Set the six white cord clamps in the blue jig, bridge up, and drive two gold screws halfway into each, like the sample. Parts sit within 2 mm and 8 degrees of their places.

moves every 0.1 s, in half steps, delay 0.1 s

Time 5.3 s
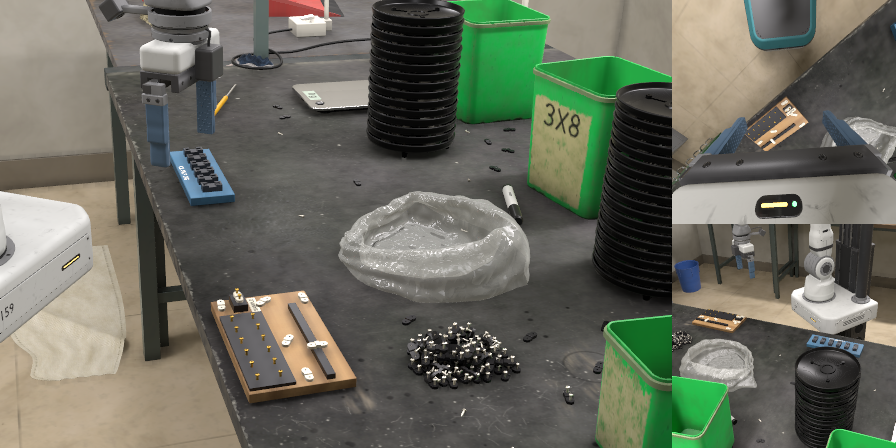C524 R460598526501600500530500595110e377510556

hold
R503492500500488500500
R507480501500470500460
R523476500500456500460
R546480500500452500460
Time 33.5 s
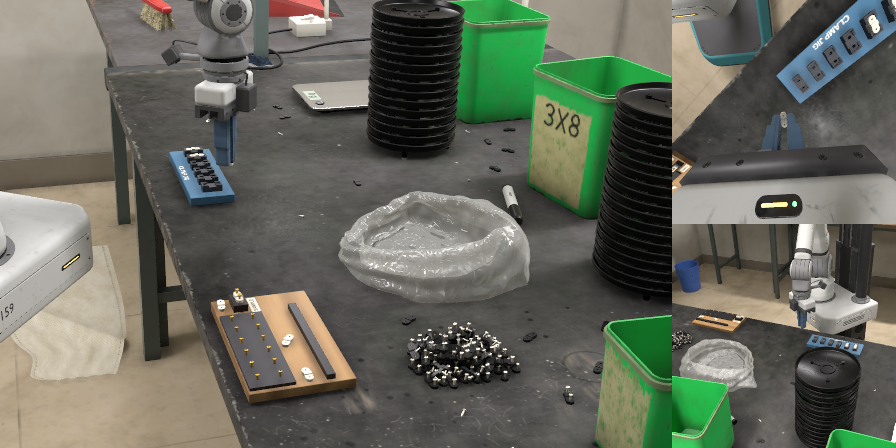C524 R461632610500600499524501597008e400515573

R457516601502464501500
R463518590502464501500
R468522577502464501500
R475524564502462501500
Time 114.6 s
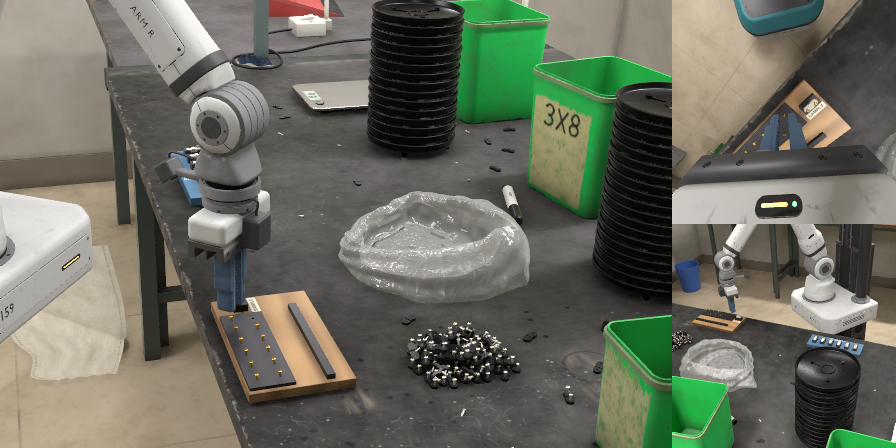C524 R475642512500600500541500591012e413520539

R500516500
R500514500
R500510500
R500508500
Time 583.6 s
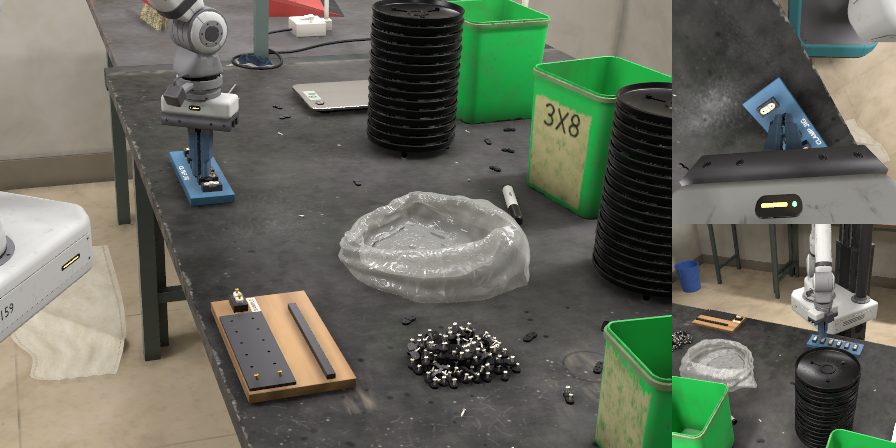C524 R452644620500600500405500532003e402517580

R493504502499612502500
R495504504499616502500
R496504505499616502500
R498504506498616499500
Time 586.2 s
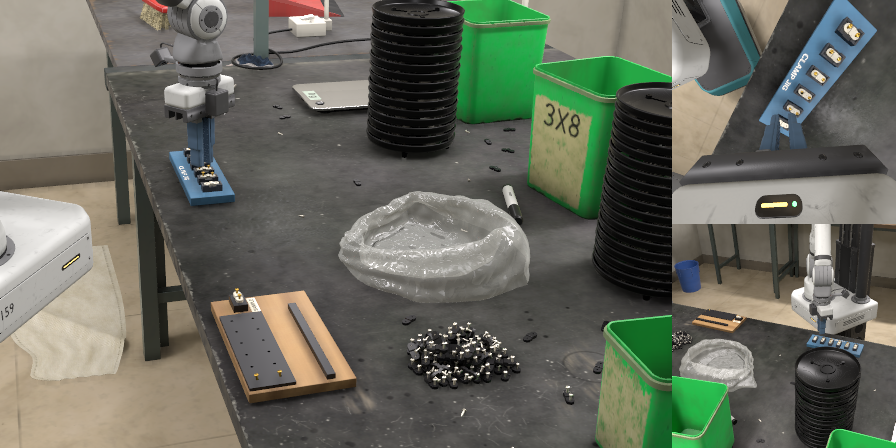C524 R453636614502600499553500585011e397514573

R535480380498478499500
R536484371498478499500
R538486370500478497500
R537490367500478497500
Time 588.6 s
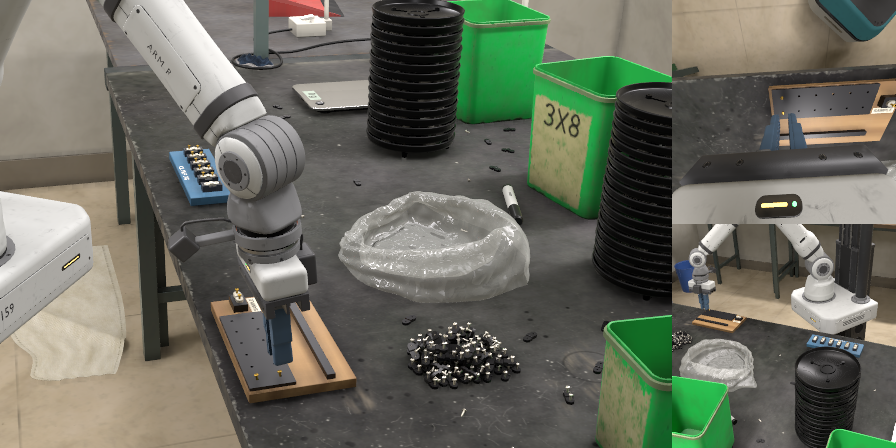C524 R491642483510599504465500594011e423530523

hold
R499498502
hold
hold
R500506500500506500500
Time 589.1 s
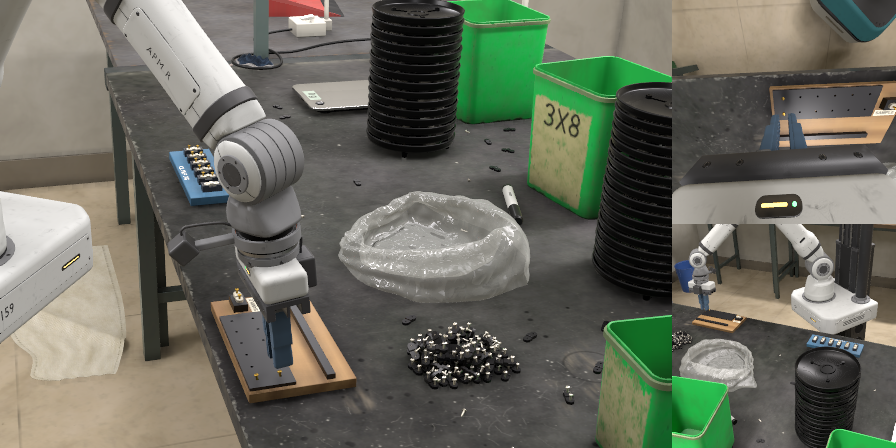C524 R491642483510599504465500594011e423530523

R500514500500510500500
R500516500500508500500
R500514500
R500510500
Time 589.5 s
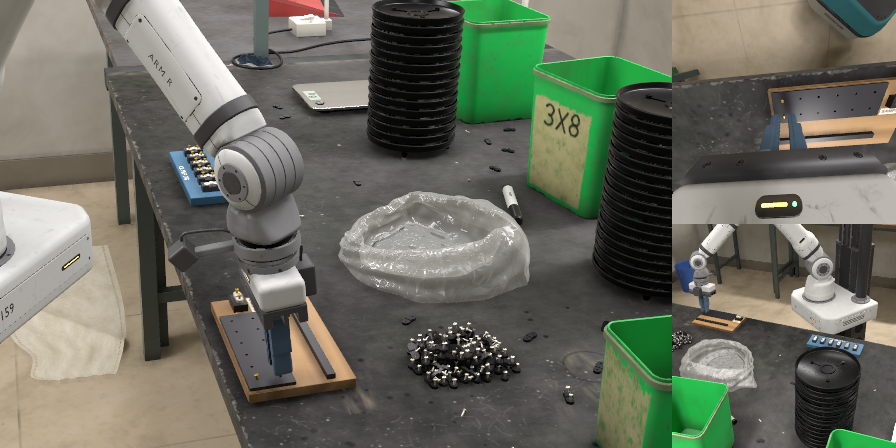C524 R491645483510599503470500595011e424530523

R500508500
hold
R499502502500500500497
hold
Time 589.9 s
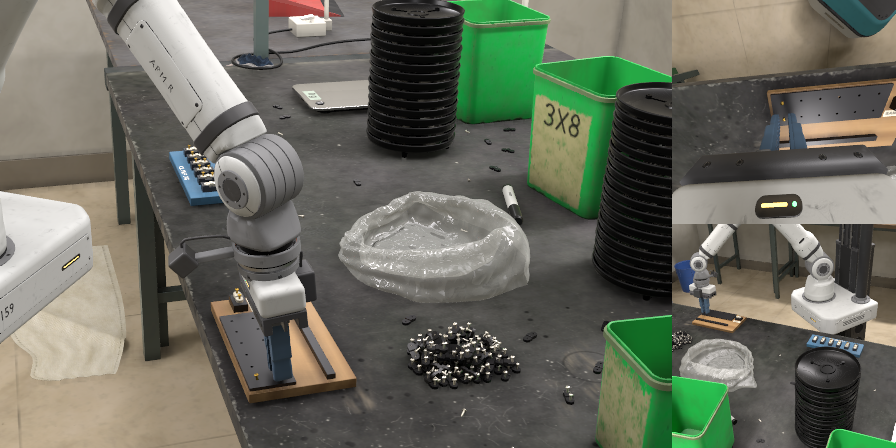C524 R491646483510599503470500595011e424531523

R500500500
R500500500500500500497
hold
hold
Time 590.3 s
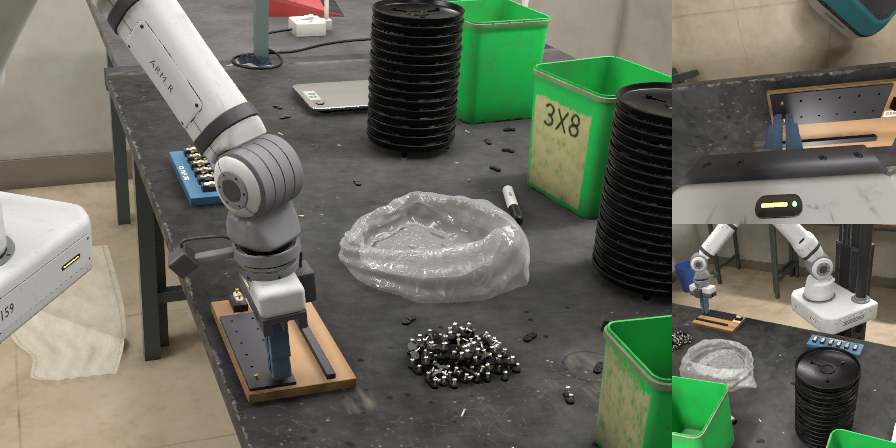C524 R491646483510599503470500595004e424531523

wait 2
R500486500
R499470502500496500500
R494454518499472502500
R489450540500444503500
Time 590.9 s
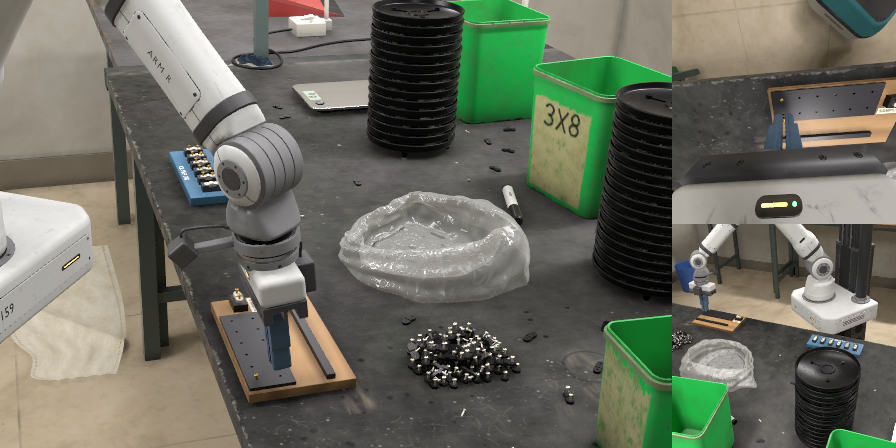C524 R490641484510599504462500593004e422529525

R482450569500432503500
R476458593499430502500
R470466614499430502500
R468472622499430502500
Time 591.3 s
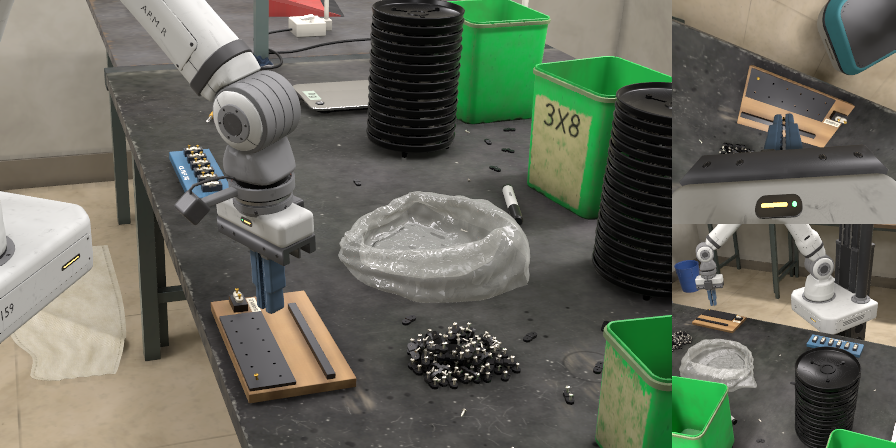C524 R486632503506600506422501562004e415521535

R468478627499430502500
R467482631499430502500
R467486631499430502500
R466490628500430500500
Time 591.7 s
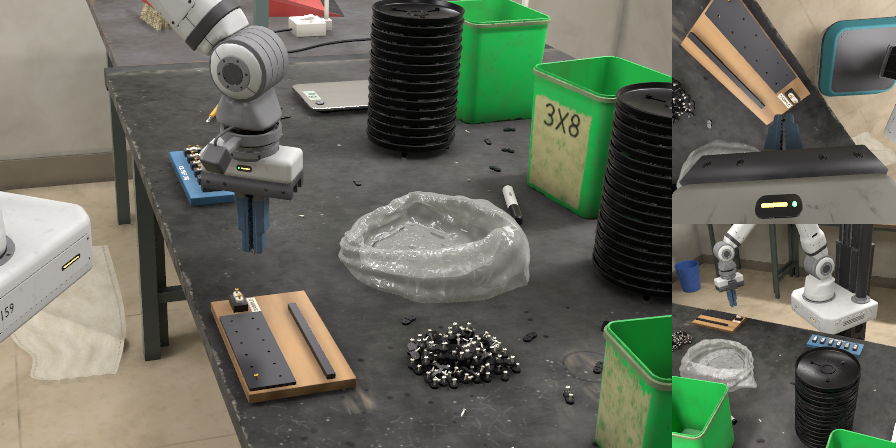C524 R479628530501600506401500515004e405516548

R466494628500430500500
R468496629500430500500
R468500629500430500500
R468502629500430500500
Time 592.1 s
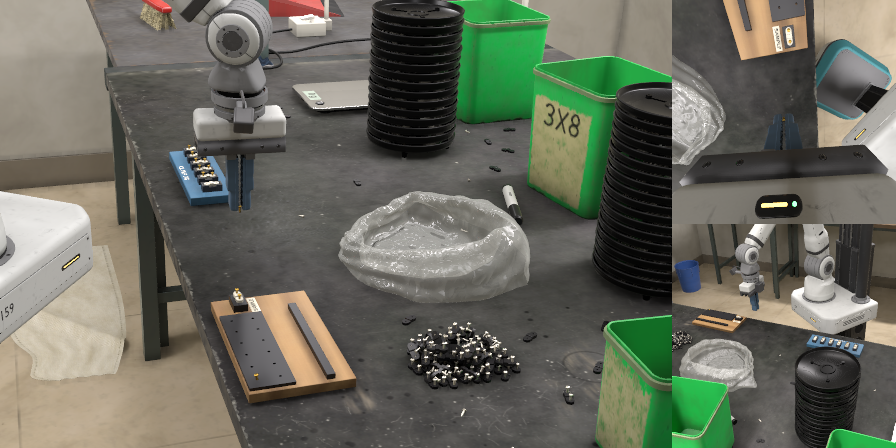C524 R472627557499600504407500464004e398513556

R469504631500430500500
R471506629500430500500
R470510626500430500500
R471514622501430498500
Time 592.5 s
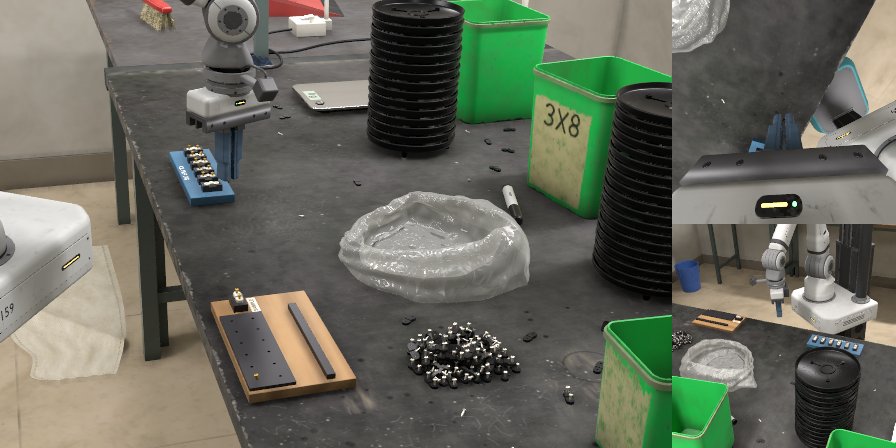C524 R465628584497600501437499422004e396513563

R474516612501430498500
R477518598501430498500
R482520585501430498500
R485522572501430498500
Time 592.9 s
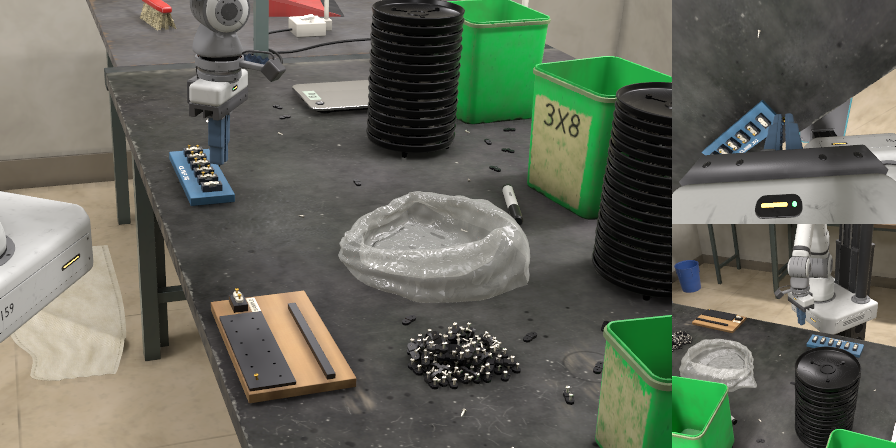C524 R460632605499600500484499401004e398514571

R490524555501430498500
R491526541501432498500
R494522524501448498500
R499518512501464498500
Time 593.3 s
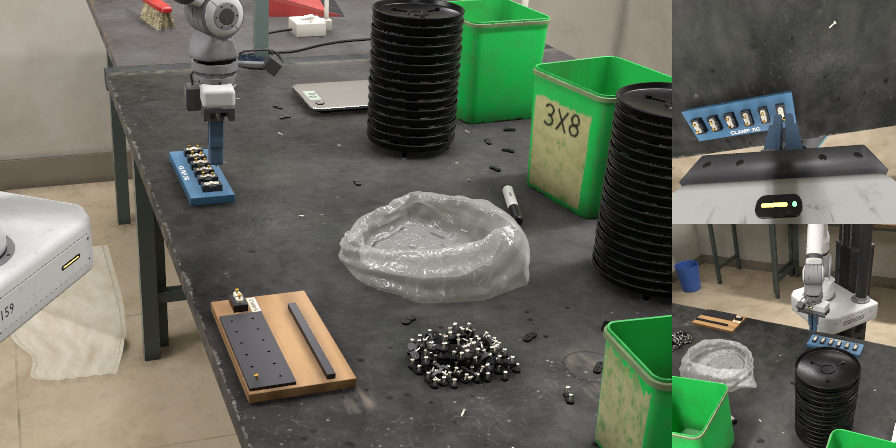C524 R458637615500600499530499405004e401516576

R499510504
R499504502502494501500
hold
R501498498500500500500
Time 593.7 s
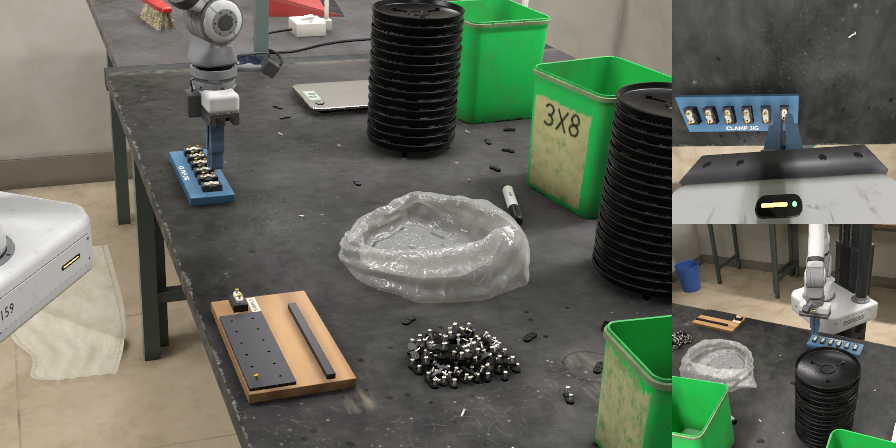C524 R458638615500600500538500408004e402516576

hold
R500500500
R500502500500500500490
R500506500
R500512500500502500500
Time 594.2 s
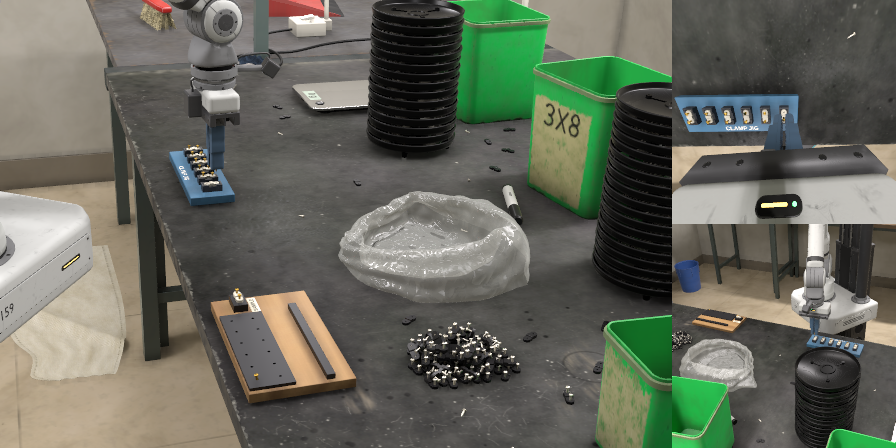C524 R458638615500600500538500408004e403516577

R498514499
R500514500
R500510500
R500508500
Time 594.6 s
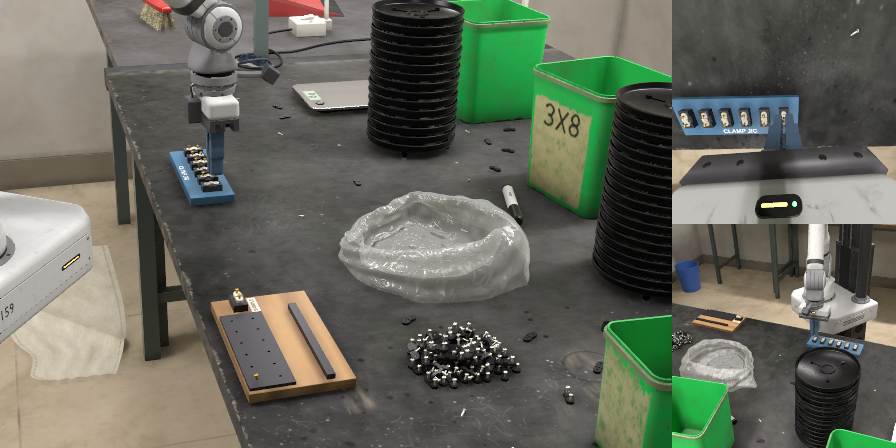C524 R458641615500600500537500407004e404517578

R500506500
R500506500
hold
R500502500
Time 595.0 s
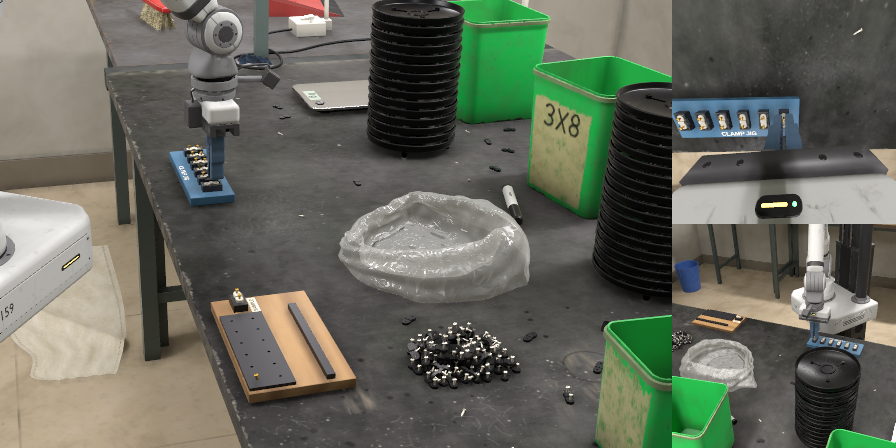C524 R458643615500600500537500407004e405518578

R500502500
R500504500
hold
hold
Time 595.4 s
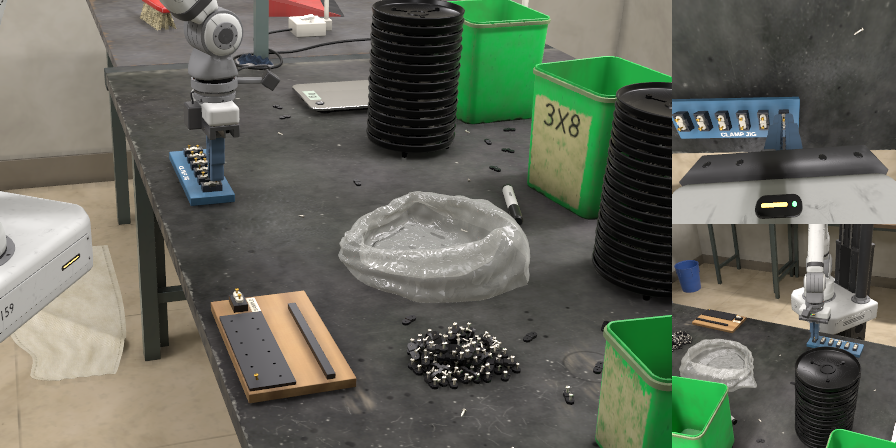C524 R458643615500600500537500407004e405518578

R500504500500546500500
R499504502500594500500
R499504502500614500500
R499504502500614500500
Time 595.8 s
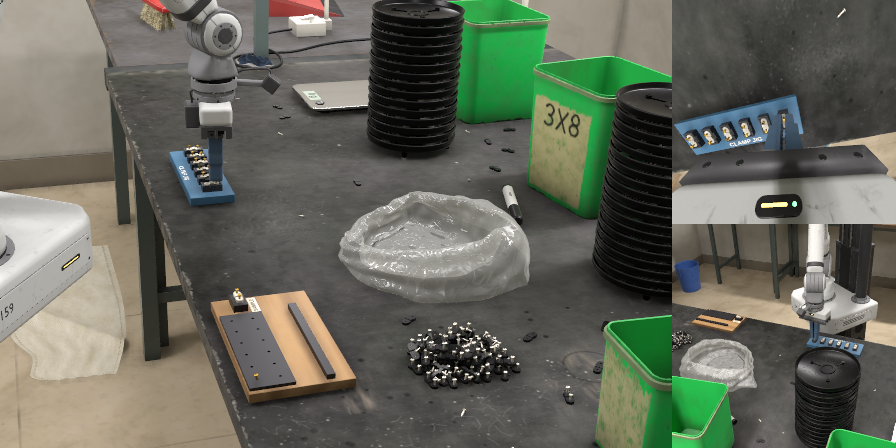C524 R458643615500600500496500400004e405518578

R499504502500614500500
R500504500500616500500
R502504501500616500500
R502504501500616500500
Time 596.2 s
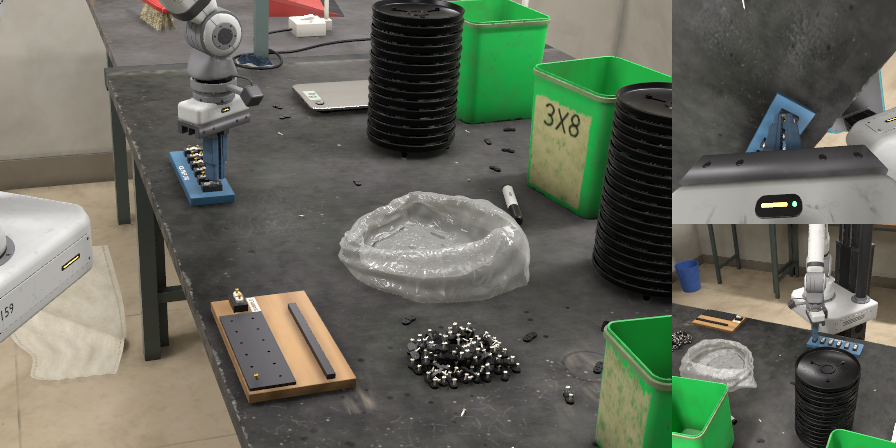C524 R458643615501600500423501436004e405518578

R502504501499616502500
R502504501500616500500
R500504500500614500500
R500504500500614500500
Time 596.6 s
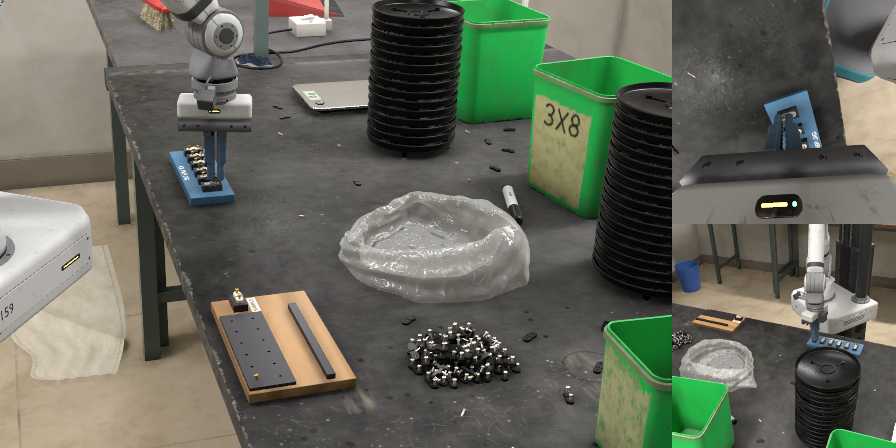C524 R458643615500600500401500514004e405518578

R500504500500616500500
R501504498500616500500
R501504498500616500500
R501504498499616502500
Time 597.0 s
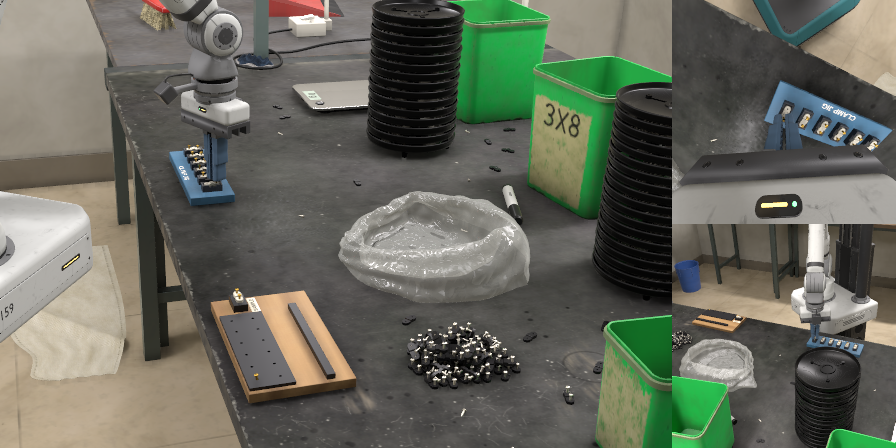C524 R458643615500600501443500582004e405518578

R500504500499616502500
R498504499498616499500
R498504499498614499500
R498504499500614500500
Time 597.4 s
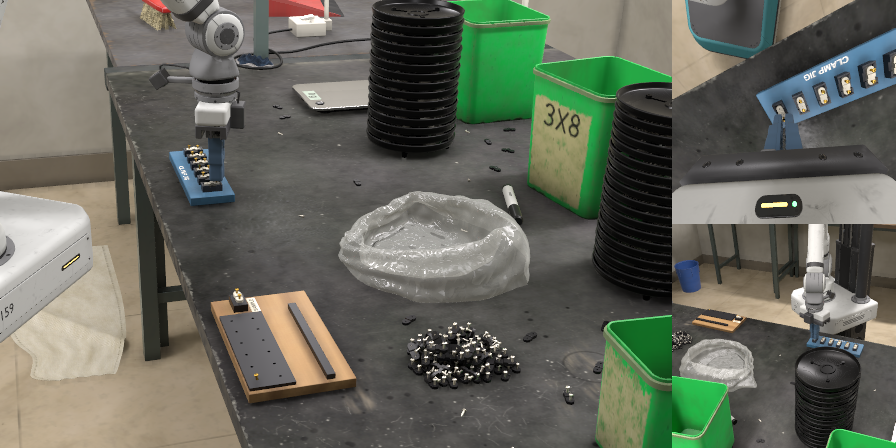C524 R458643615501600500524500597004e405518579

R498504499500616500500
R498504499500616500500
R498504499500616500500
R498504499500616500500
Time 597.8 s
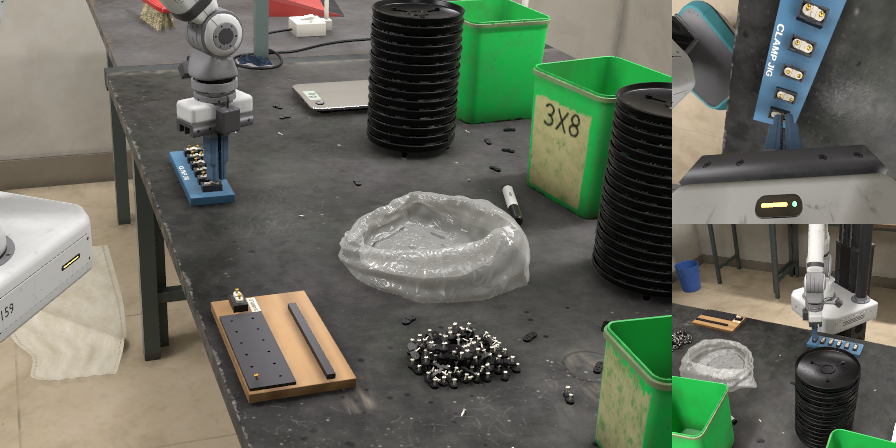C524 R458643615501600500588499548004e405518578

R498504499500616500500
R497504500500614500500
R497504500499614502500
R499504502499608502500
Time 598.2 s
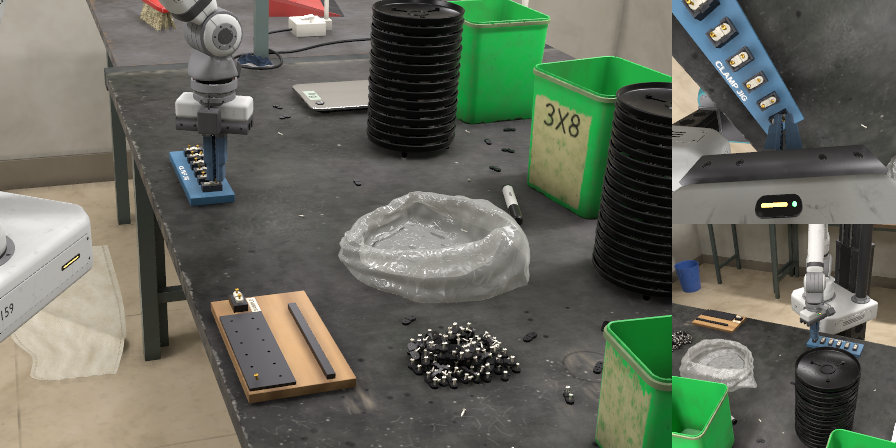C524 R458643615501600500595499468004e405518578

R499504502500570500500
R500504500500528500500
hold
hold
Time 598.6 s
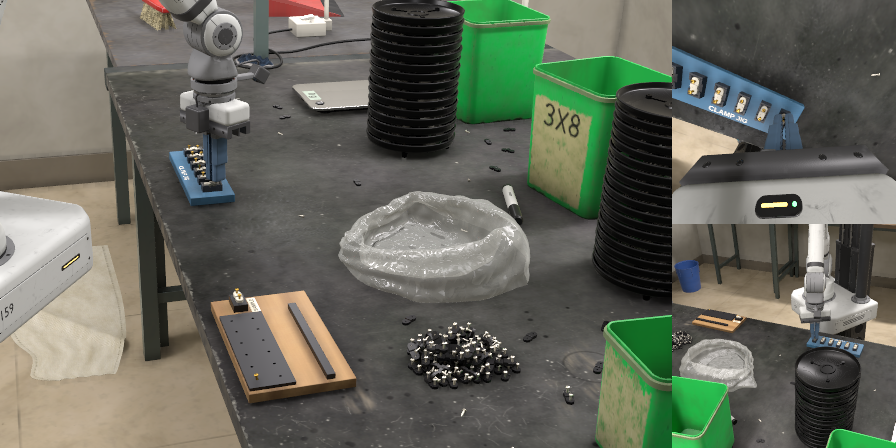C524 R458643615500600500573500432004e405518579

R500502500
R500500500500500500510
R500500500500500500506
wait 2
R500500500500492500500
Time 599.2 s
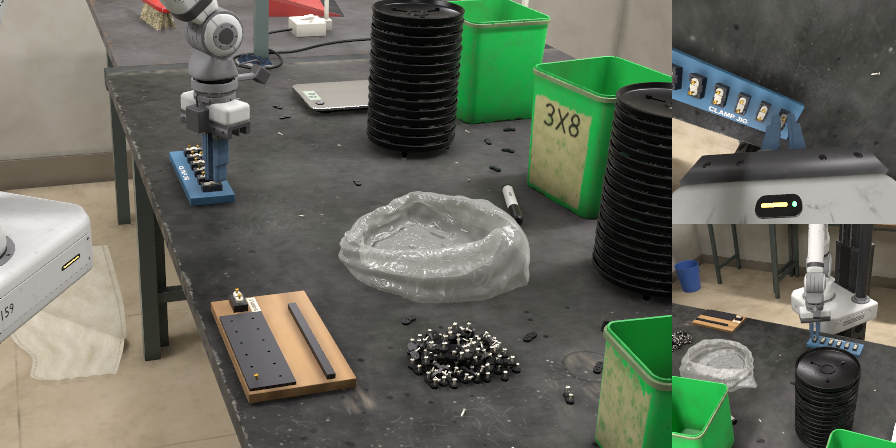C524 R458643615500600500573500432010e405518579

R500498500500452500500
R500498500500406500500
R500498500502384501500
R502500501502380501500
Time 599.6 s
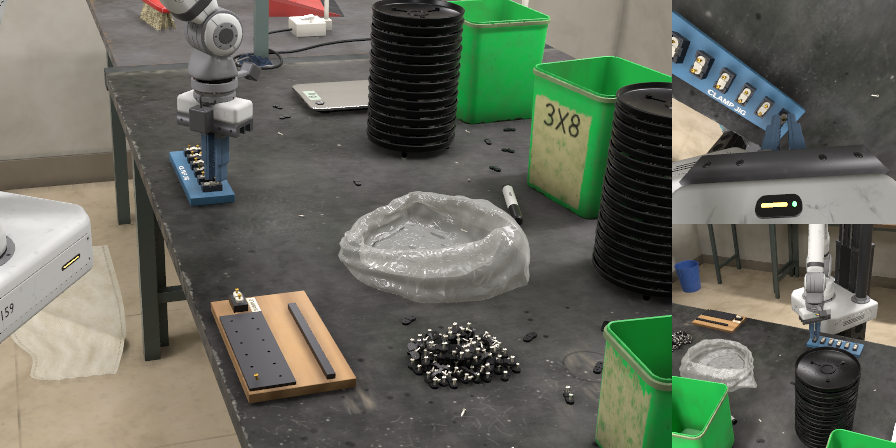C524 R458643615500600500596500471010e405518578

R502500501500380500500
R499500502500378500500
R500498500502378501500
R500498500502380501500
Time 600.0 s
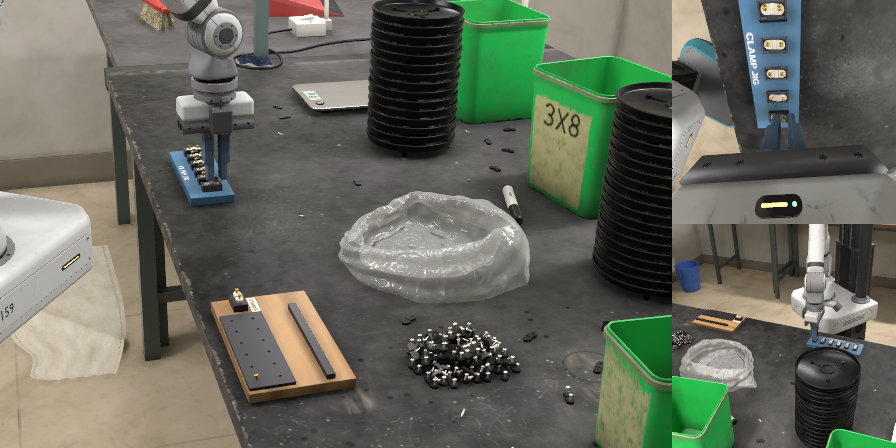C524 R458643615500600500583500556010e405518578

R500500500500380500500
R500500500500380500500
R500500500500380500500
R500500500500378500500
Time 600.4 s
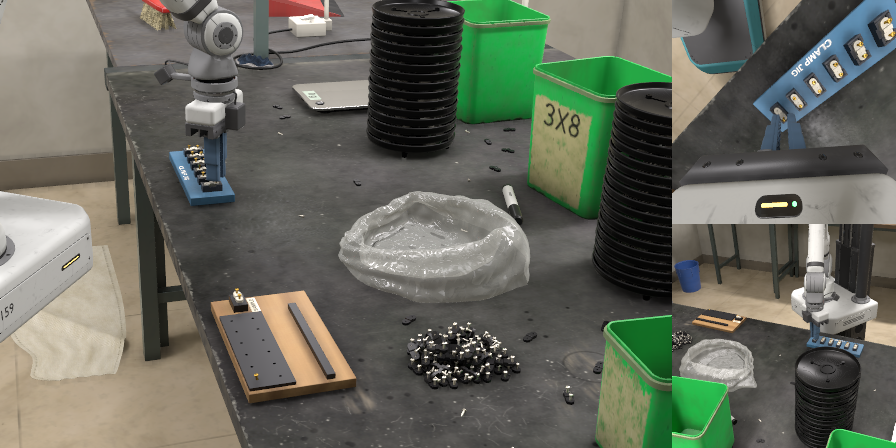C524 R458643615500600500510500599010e405518578

R500500500500378500500
R500500500500380500500
R500500500500380500500
R500500500500378500500
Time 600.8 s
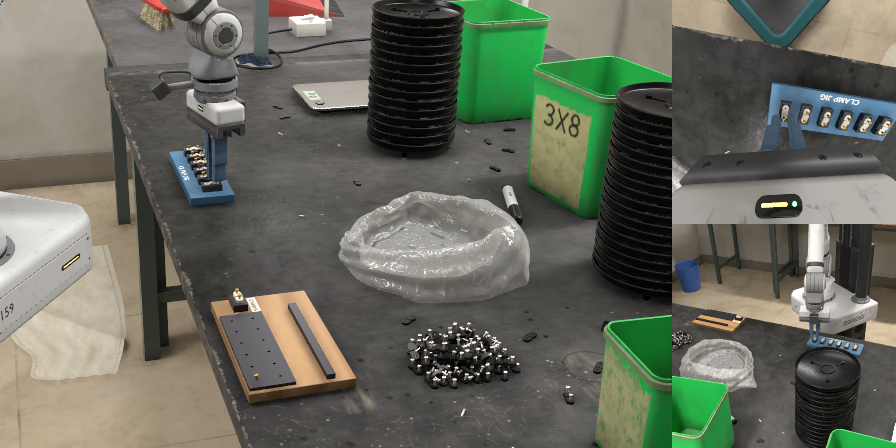C524 R458643615501600500429500571010e405518578

R500500500499378502500
R500500500499380502500
R500500500500380500500
R498500499502388501500
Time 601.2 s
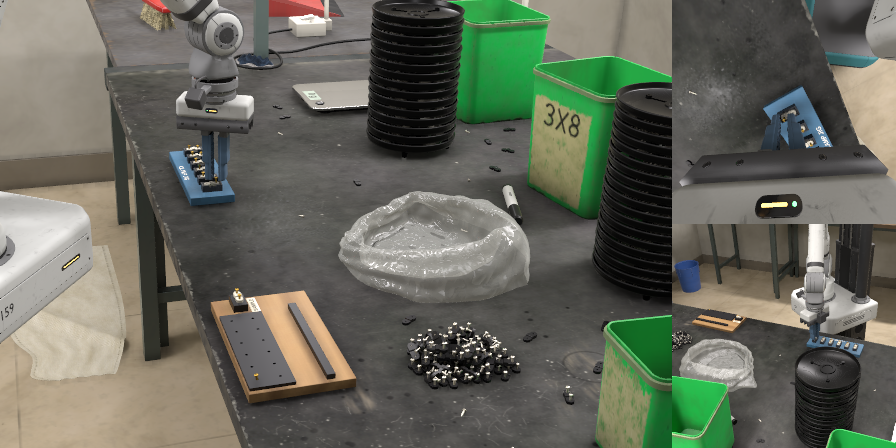C524 R458643615500600500400500490010e405518579

R498500499500428500500
R500500500500472500500
hold
hold
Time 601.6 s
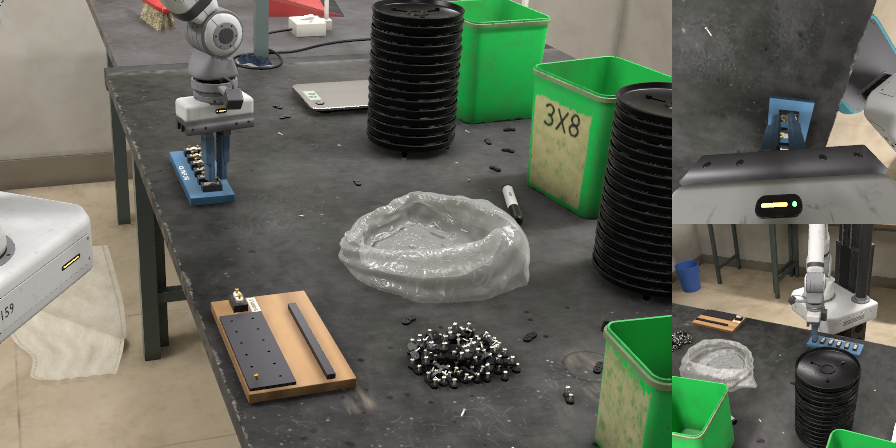C524 R458643615500600500414500449010e405518578

R500498500500452500500
R500498500500402500500
R500500500500382500500
R500502500502380501500
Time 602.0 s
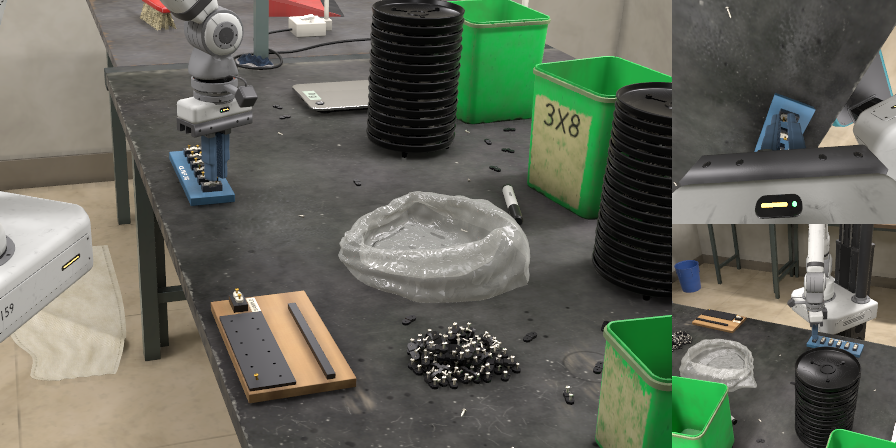C524 R458643615500600500445500417010e405518578

R500502500502380501500
R500500500500386500500
R500500500500416500500
R500500500500452500500
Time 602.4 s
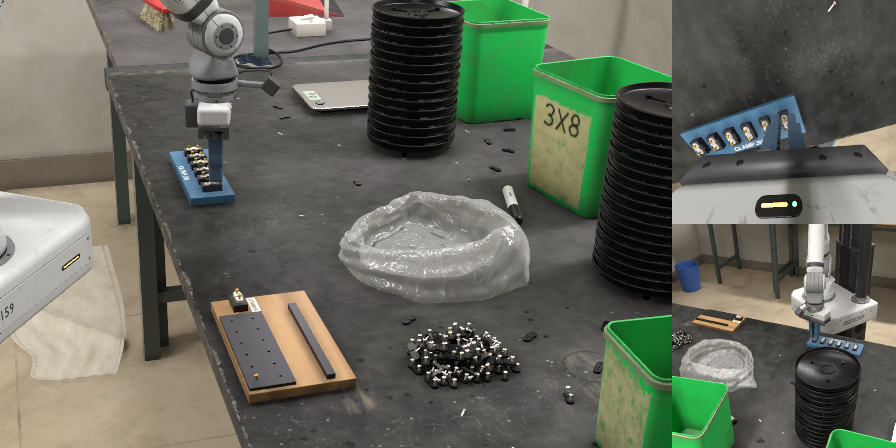C524 R458643615500600500524500403010e405518579

R500500500500480500500
R500500500
hold
hold
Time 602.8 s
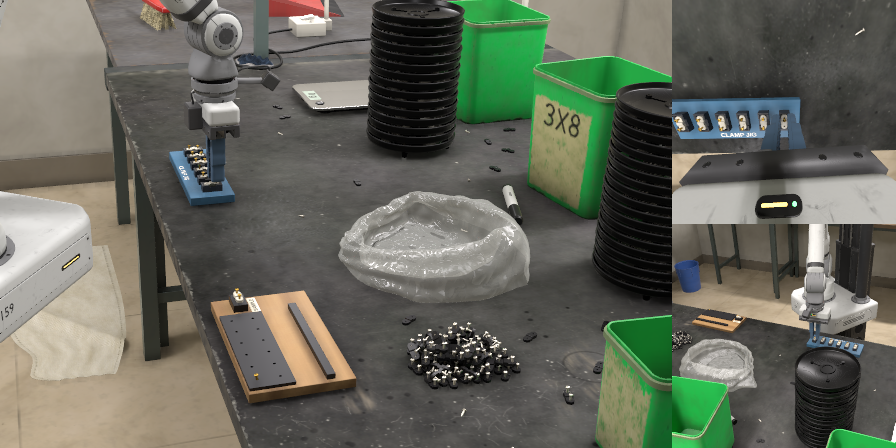C524 R458643615500600500538500407010e405518579

R500500500500500500490
hold
hold
hold
hold
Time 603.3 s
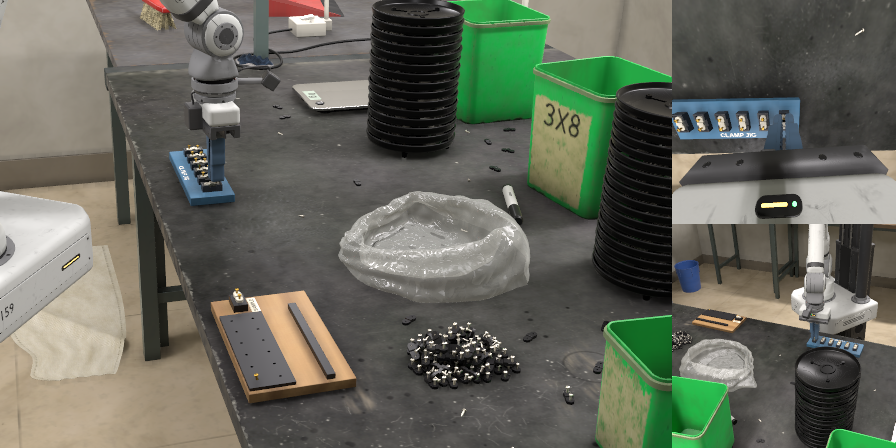C524 R458643615500600500538500407004e405518579

R500502500
R500504500500526500500
R500504500500570500500
R500504500500602500500
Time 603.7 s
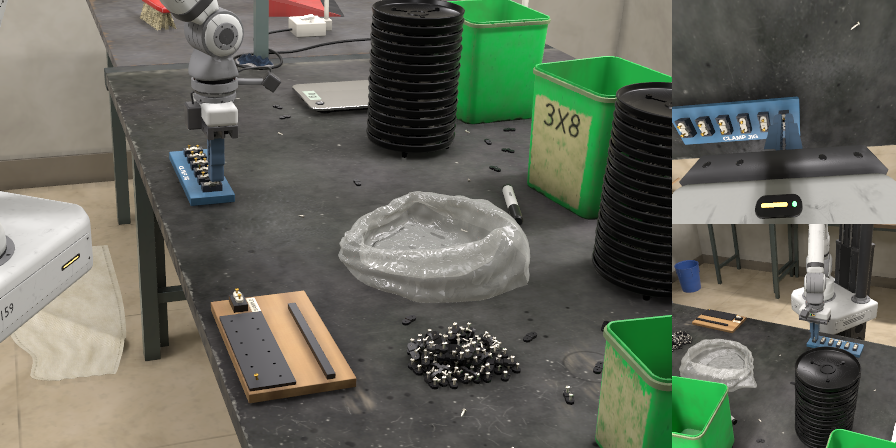C524 R458643615500600500516500401004e405518579

R500504500500614500500
R500504500500616500500
R500504500498616499500
R500504500498616499500
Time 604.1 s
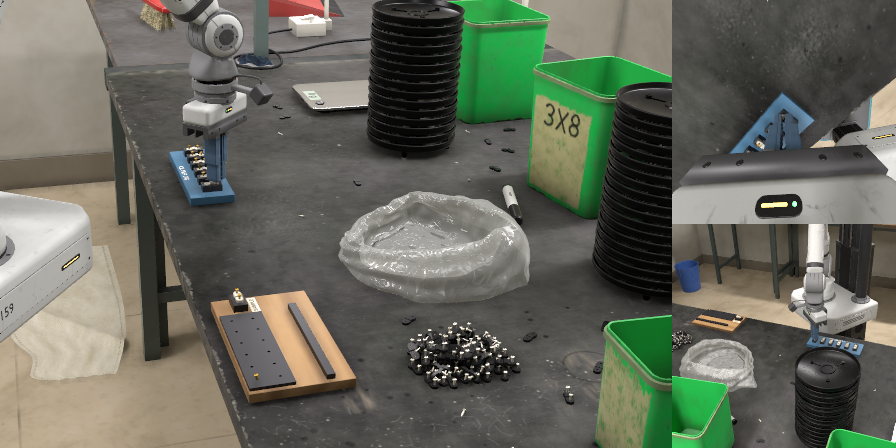C524 R458643615500600500438500421004e405518579

R500504500500614500500
R500504500500614500500
R500504500500616500500
R500504500498616499500
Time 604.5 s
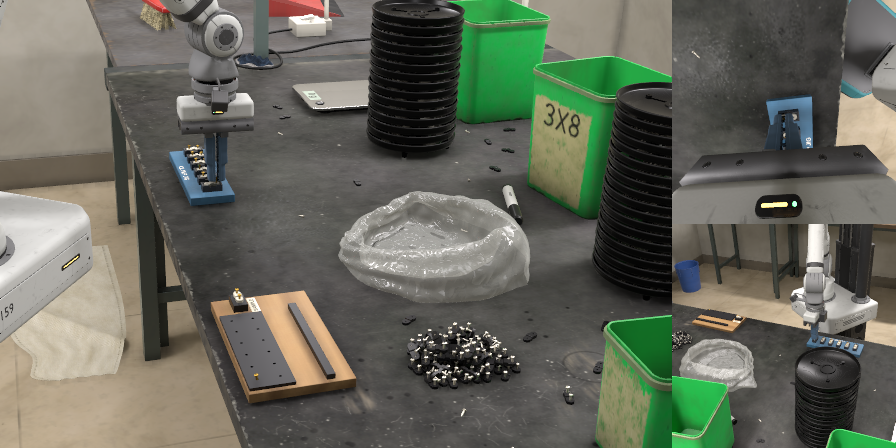C524 R458643615500600500400500493004e405518579

R500504500498616499500
R500504500500616500500
R500504500500616500500
R500504500500616500500
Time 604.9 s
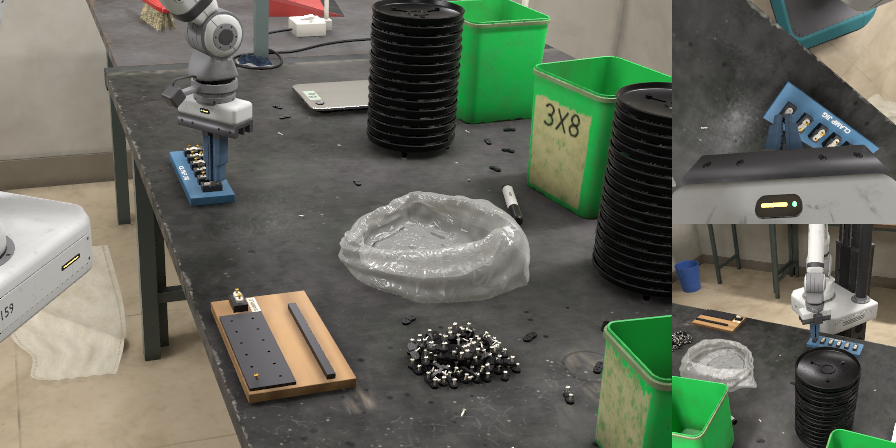C524 R458643615500600500428500569004e405518579

R500504500500616500500
R500504500500616500500
R500504500500614500500
R500504500500614500500
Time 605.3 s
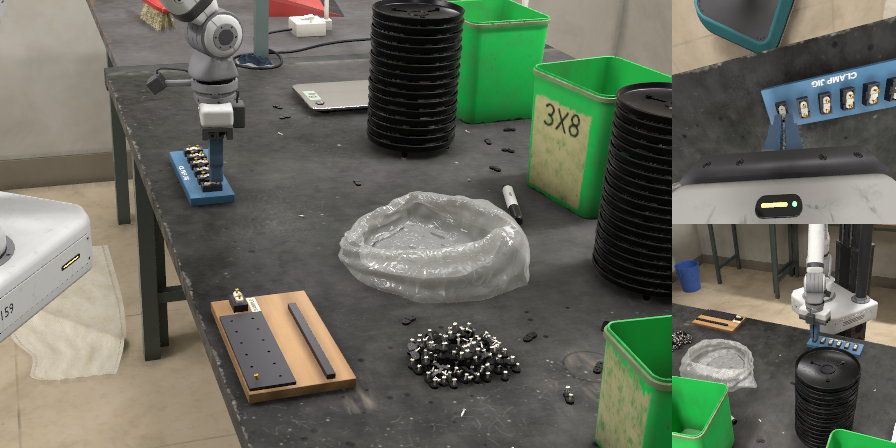C524 R458643615500600500502500600004e405518579

R500504500500616500500
R500504500500616500500
R500504500500616500500
R500504500500616500500
